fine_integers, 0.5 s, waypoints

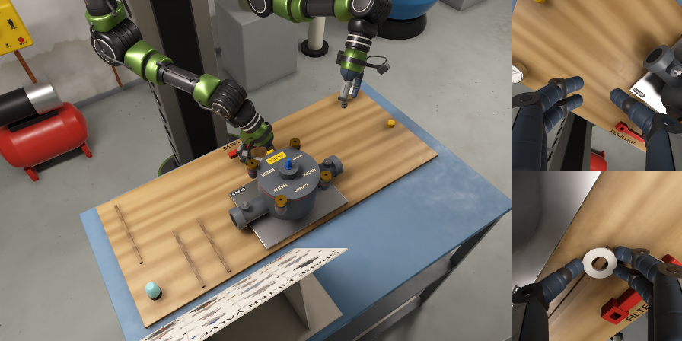R 439 -2 30, 0 0 -100, -75 -67 0, 34, tips 0 -24 146, 12 28 147, -12 26 147. L 496 252 189, 1 0 -100, 53 -85 0, 30, tips 0 24 145, 12 -23 147, -12 -23 146. Base. Camera 1060 -338 903, -54 28 -79, 52 86 -5
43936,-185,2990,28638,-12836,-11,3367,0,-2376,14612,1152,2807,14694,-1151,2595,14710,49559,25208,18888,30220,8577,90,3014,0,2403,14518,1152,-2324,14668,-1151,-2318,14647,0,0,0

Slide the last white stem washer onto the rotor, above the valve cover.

43936,-185,5490,28771,-12759,-10,1596,0,-1616,14276,1151,1797,14485,-1151,1861,14482,49602,25239,18875,30256,8479,105,2982,0,2540,14520,1151,-2338,14694,-1151,-2240,14647,-15,-24,-2
